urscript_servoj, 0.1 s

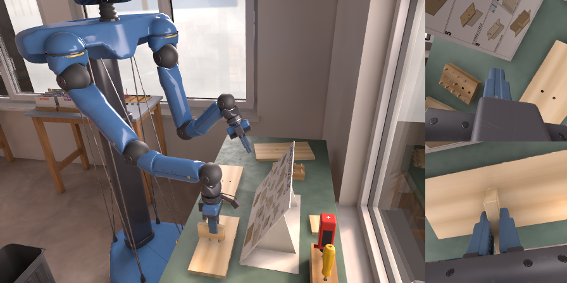R joints -13 39 58 0 -97 163, 642 -85 878, 0 0 -100, 51 -86 0, 14. L joints 5 7 127 0 -104 -53, 527 256 1006, 50 5 -86, -63 -66 -40, 0. Torso joints 695. Base. Camera 1255 -658 1648, -64 62 -46, 71 70 -6
servoj([-0.2305, 0.6811, 1.0091, -0.0040, -1.6892, 2.8399]) # right
rq_move(217) # right
servoj([0.0894, 0.1297, 2.2121, -0.0013, -1.8164, -0.9209]) # left
rq_move(255) # left
set_torso([0.695])
set_base([0.000, 0.000, 0.0000])

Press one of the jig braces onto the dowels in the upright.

servoj([-0.2291, 0.6869, 0.9578, 0.0004, -1.6463, 2.8390]) # right
rq_move(255) # right
servoj([0.0888, 0.1344, 2.2027, -0.0018, -1.8144, -0.9205]) # left
set_base([0.000, 0.000, 0.0001])
